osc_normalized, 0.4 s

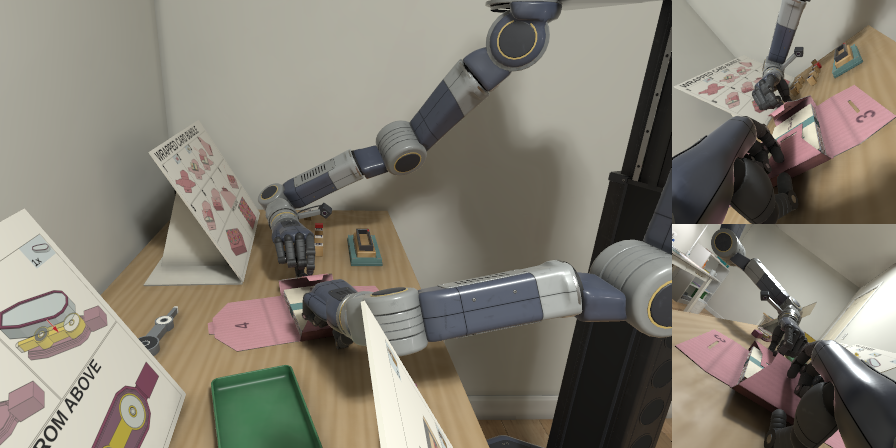R 476 -232 26, 3 63 -78, 4 78 63, 26, tips 16 19 106, 16 75 108, 6 44 74, -10 40 66, -21 39 59. L 482 -80 15, 4 -45 -89, -9 89 -45, 5, tips 17 -33 104, 18 -61 105, 7 -44 66, -10 -40 60, -22 -40 54. Base. Camera 702 508 430, -33 -88 -35, -94 35 2

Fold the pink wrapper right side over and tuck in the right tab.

[0.002, 0.069, -0.020, -0.297, 0.010, 0.001, 0.47, 0.000, 0.000, 0.000, 0.003, -0.007, -0.001, 0.000, 0.000, 0.000, 0.000, 0.000, 0.000, 0.000, 0.000, 0.000, 0.000, 0.000, 0.000, 0.000, 0.000, 0.000, 0.89, 0.008, -0.002, 0.003, 0.000, 0.000, 0.000, 0.000, 0.000, 0.000, 0.000, 0.000, 0.000, 0.000, 0.000, 0.000, 0.000, 0.000, 0.000]
